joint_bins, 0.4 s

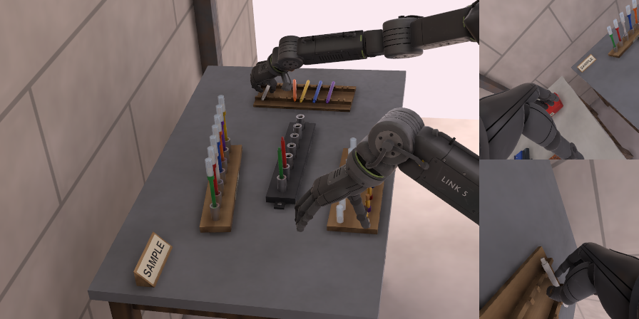R joints 55 34 -48 41 23 -45 6, 679 -476 829, -2 -50 -87, 100 -2 -1, 8, tips 12 24 105, 13 54 105, 5 36 62, -8 34 56, -18 33 50. L joints -66 73 94 125 88 -81 18, 364 437 1117, 0 0 -100, -100 0 0, 81, tips 13 10 103, 18 -89 104, 3 -90 105, -11 -90 102, -24 -88 86. Torso joints 726. Base. Camera 217 1435 1929, 23 -80 -56, -97 -22 -9

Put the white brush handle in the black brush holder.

128 128 128 128 128 128 128 1 128 133 128 128 124 128 128 128 128 128 128 128 128 128 128 128 128 128 128 128 128 128 255 128 128 128 128 128 128 128 128 128 128 128 128 128 128 128 128 128 128 128
